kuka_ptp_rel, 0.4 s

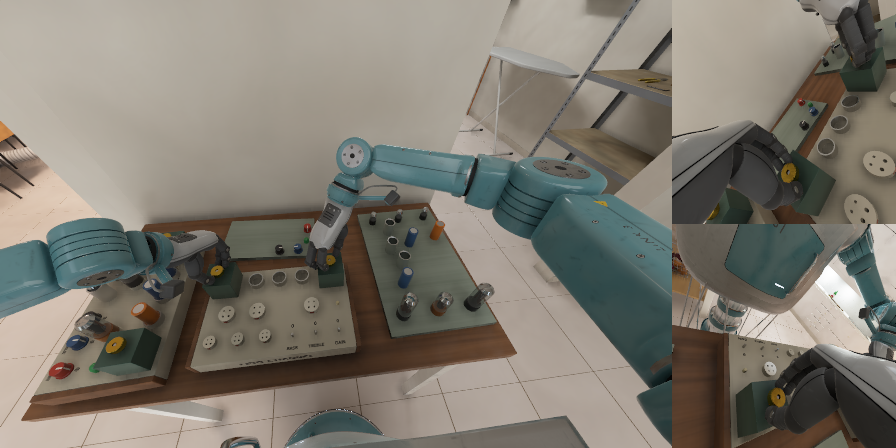R joints 88 19 -90 78 119 -78 -81, 438 -26 130, 0 0 -100, -70 72 0, 27, tips 15 26 124, 21 66 126, 4 68 125. L joints 70 67 -75 132 48 -63 50, 435 218 128, 0 0 -100, -94 35 0, 27, tips 15 -26 124, 21 -68 125, 4 -68 125. Torso joints 315. Base. Head -6 47. Camera 145 -9 551, 68 -7 -73, -11 -99 0

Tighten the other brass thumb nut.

R: PTP_REL {A1 1.01, A2 -8.59, A3 -1.29, A4 -10.88, A5 0.39, A6 -14.28, A7 -20.68}
R: GRIP(19.9)
R: SET_thumb({thumb_x 0.2, thumb_y -1.2, thumb_z 0.1})
R: SET_index({index_x 0.1, index_y -1.0, index_z -0.8})
R: SET_middle({middle_x 0.0, middle_y -4.6, middle_z 0.0})
L: PTP_REL {A1 -1.13, A2 -7.66, A3 0.81, A4 2.11, A5 -8.55, A6 -20.74, A7 24.12}
L: GRIP(17.9)
L: SET_thumb({thumb_x 0.1, thumb_y -2.5, thumb_z 0.0})
L: SET_index({index_x 0.0, index_y 3.5, index_z 0.0})
L: SET_middle({middle_x 0.0, middle_y 4.6, middle_z 0.0})
